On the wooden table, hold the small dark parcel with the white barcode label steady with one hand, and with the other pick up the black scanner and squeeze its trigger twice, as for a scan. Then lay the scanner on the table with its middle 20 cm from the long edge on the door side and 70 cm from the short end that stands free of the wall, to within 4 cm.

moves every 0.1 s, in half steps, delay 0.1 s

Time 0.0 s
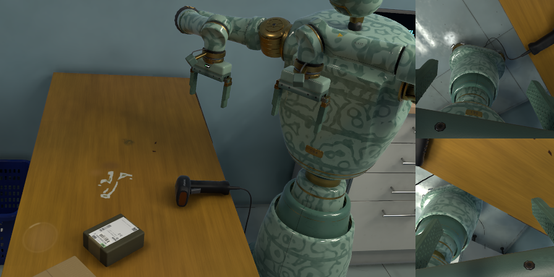C529 R520659590500600501421500561110e498617657 L572636518501600501421500561110e635581484

hold
R501496494500502500500 L491500495496500503500
R500492486498506500495 L476502485493502507500
R499488474498512500500 L456504472488506514500
R499484462498516500494 L436504460481508521500
R497480450496520503500 L421506452477508525500
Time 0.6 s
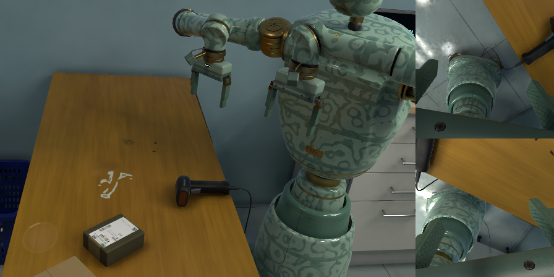C529 R520657586500600500425500566099e497618653 L565637514494600494422499563110e633582485

R496476442496524503495 L412506447475508527500
R496474438496526501500 L410506445473510528500
R496472436494526501495 L412504445473510528500e468544502
R498472436494528501500 L412502445473510528500
R498472436494528503495e492472439 L410502445474510530500
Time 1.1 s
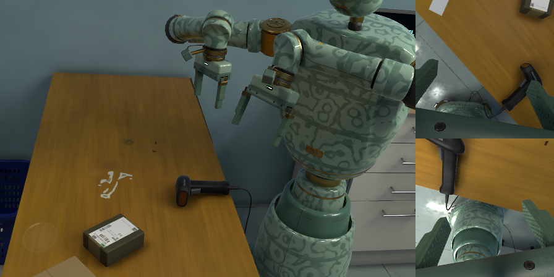C529 R518650570498600497441502581089e492619636 L542638500470592474428497570110e625591486

R498472436494526503500e494466442 L410502445472510530500
R496472436494526503495e497462448 L412502447472510530500
R496472436494526501500e501466445 L412502447471510528500
R496472438494526501496e503470447 L413500449473510528500
R497476444494524501500e504476455 L415500451473510528500
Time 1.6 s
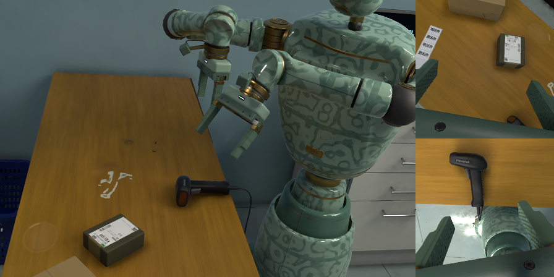C529 R517643552495600494463504593075e491611620 L519640485447573458436498576110e618602488

R498480452496520503500e505468465 L421498454475508527500
R499484466496514503500 L437498464479508523500
R501488476496510501500 L456498476484506516500
R500492486498506500500 L474498485491504511500
hold
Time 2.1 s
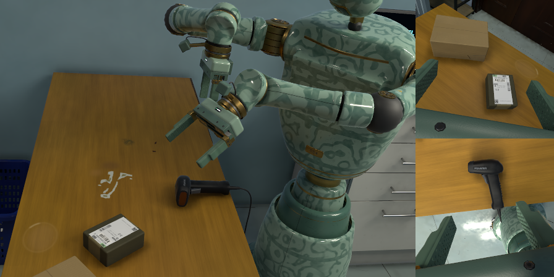C529 R517639542493599492478507597075e492604611 L502640476432554450441500581110e611610493

hold
hold
hold
hold
hold
R500506500e499496504 L500506500e498514498
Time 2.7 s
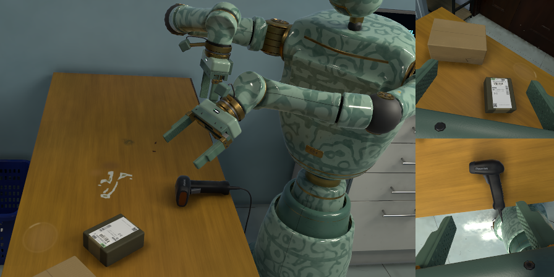C529 R516639542493599492478506597075e492604610 L501640475431553450441500581110e611611493

R500516500e497496506 L500518500e497538494
R500528500e497504504 L500530498e495560491
R500536498e494514503 L500538498e494572489
R500544500e492522501 L500546498500500500500e492578489
R500552500500500498500e492528501 L500554500e492582489
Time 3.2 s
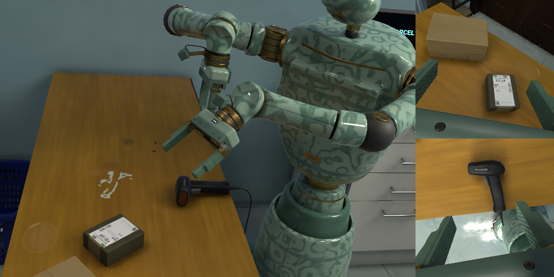C529 R516646542493599492478506597075e491605611 L501647475431553451441499581110e610622491

R500548500e492530499 L500550500e492574489
R500540500e492530497 L500542500500500500500e492566489
R502538500e491530495 L502538500e492562489
R502538502502500500500e491530495 L502538502e492560489
R500536500e491530495 L500536500e490558489
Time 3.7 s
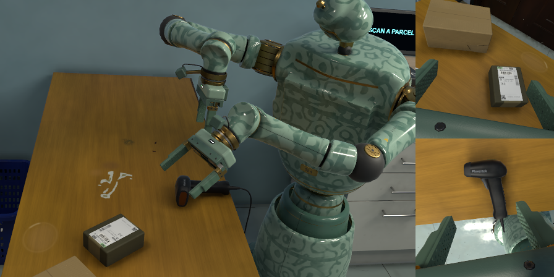C529 R516659541494599492478507597075e489613611 L501660475432554451441500581110e608641488

R500538500e491534495 L500540500e491562491
R500536500e491532495 L500536502500500500500e491560491
R502538502e490534497 L500538502e491562491
R502538502e489534495 L500538500e489562491
R500538500e489534495 L500540500e489562491
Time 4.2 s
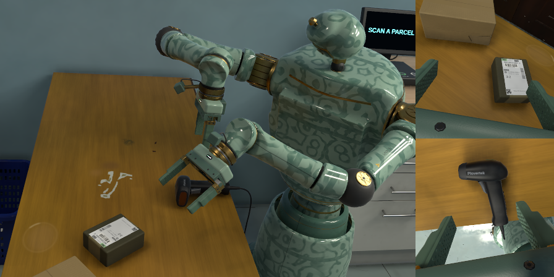C529 R516669542494600493478506597075e486622609 L501671475432554451441500581110e606657485

R500540500e489534495 L500540502e489564493
R502538502e489534495 L502538502e489564493
R502538502e489534495 L502538500e489566495
R502536502e489534495 L502536500e487564496
R500536500e489534495 L500536500e486564498
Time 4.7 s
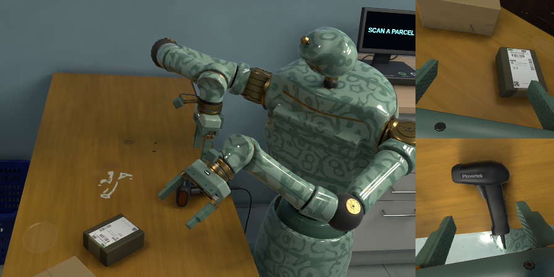C529 R516679541494600493478506597075e484631608 L501680475432554451441500581110e604674483

R500538500e489534495 L500538502e486566500
R502538502e489534495 L500538502e486566500
R502538502e489536495 L502536502e484570502
R502538502e489536495 L502536502e483574506
R502538502e491534495 L502536502e481576513
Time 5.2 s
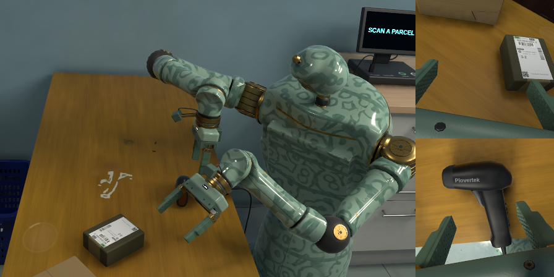C529 R516690541494600493478506597075e481640607 L501691475432554451442500581110e600692483

R502530502498500502500e492530497 L502528502e478572517
R502522502e494524499 L502520502e476564519
R502512502e498512500 Le481548525
R503502504e500500502
L503496504498498502500
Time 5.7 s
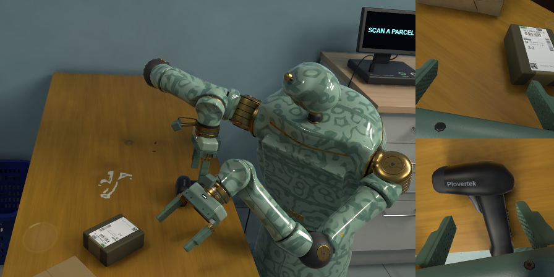C529 R516696542493599492478507597075e479647606 L501697475431554451442499581110e595710487

L502500502
hold
hold
R500512500
R500526502500500500497
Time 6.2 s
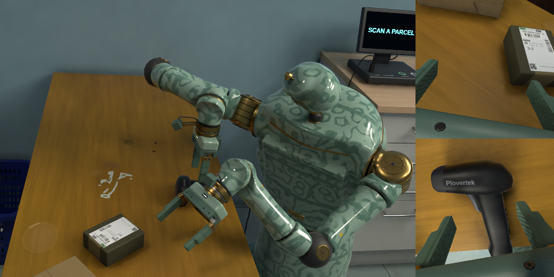C529 R516696542493599492478506597075e479646606 L501697475431553450441500581110e595710488

R500540502
R500544502498500500493
R498544502
R498540500500500500497
R500532500
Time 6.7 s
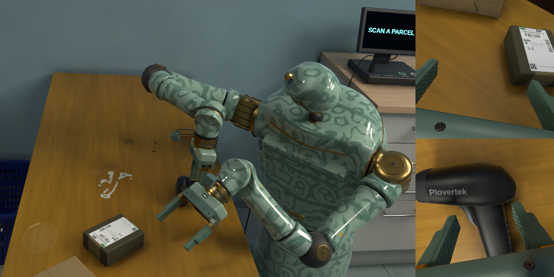C529 R516707542493599491478507597062e478652606 L501697475431553450441500581110e595710488

R500524498
R500514500
hold
hold
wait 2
R500498500500500500497
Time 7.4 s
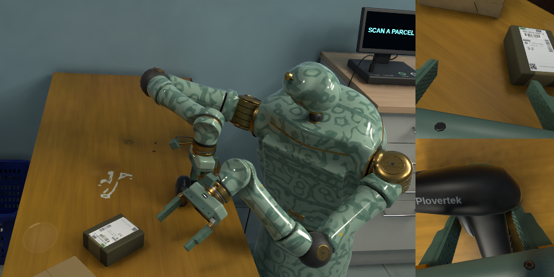C529 R516712542493599492478507597062e477655605 L501697475431553450441500581110e595710488

R500498500500500500496
R500500502500500500497
R502500502
R502500502500500500497
hold
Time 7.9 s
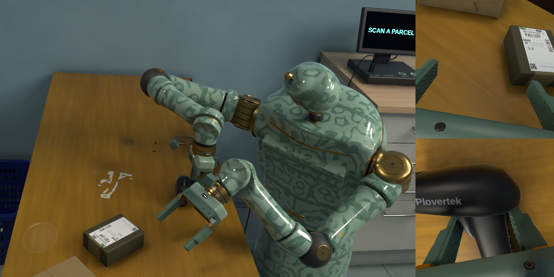C529 R516712542493599492478507597056e477655605 L501697475431553450441500581110e595710488

R500498500500500500497
hold
R500498500500500500497
hold
hold
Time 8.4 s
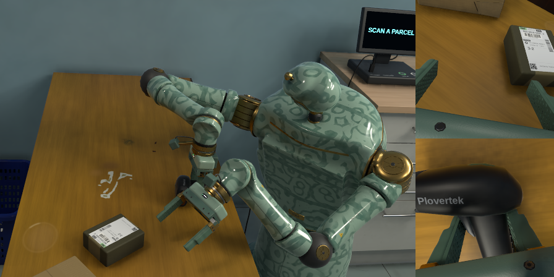C529 R516711542493599492478507597049e477655605 L501697475431553450441500581110e595710488

hold
hold
hold
R502498502
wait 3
R490480501501496504500
R478460499503492508500
R465440497506488511500
R453428496508486515500
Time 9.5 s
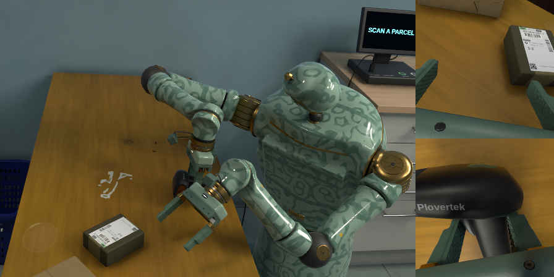C529 R513706542490599493474504596049e477653606 L501697475431553450441500581110e595710488

R439428496510486515500
R429438493510484515500 L500498502
R427456494511482519500 L495500507
R429470493511480523500 L488500514
R422480492513478524500 L479498523
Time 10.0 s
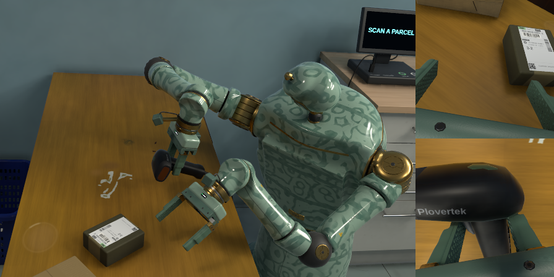C529 R495691540477597499460491591049e480646607 L500697476431553450441500581110e595710489

R410486490516474526500 L472498530500502498500
R396488490516474526500 L463500539
R385486487514474526500 L457502544e473466512
R381484488514474526500 L456500546e476452499
R381486486514474526500 L459500542e476452503
